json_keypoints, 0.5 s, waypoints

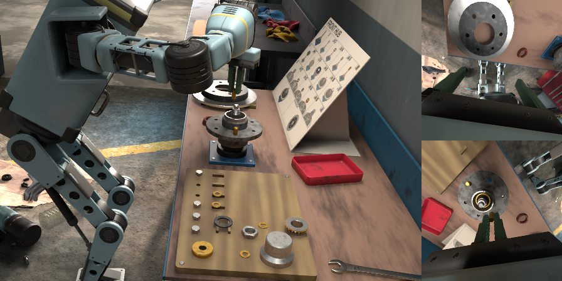R 461 -182 176, -1 -1 -100, -89 46 0, 11. L 420 228 209, -23 -27 -94, 5 -96 26, 110. Base. Camera 346 -1474 654, 4 89 -45, 100 -1 7
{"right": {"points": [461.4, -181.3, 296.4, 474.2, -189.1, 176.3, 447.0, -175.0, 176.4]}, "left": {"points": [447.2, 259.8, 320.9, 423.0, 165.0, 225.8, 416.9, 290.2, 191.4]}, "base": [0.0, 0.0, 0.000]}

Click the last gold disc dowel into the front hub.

{"right": {"points": [470.0, -150.3, 262.1, 478.6, -155.2, 142.1, 460.4, -145.8, 142.2]}, "left": {"points": [447.1, 259.4, 321.2, 423.0, 164.5, 226.1, 416.9, 289.7, 191.6]}, "base": [0.0, -0.2, 0.000]}
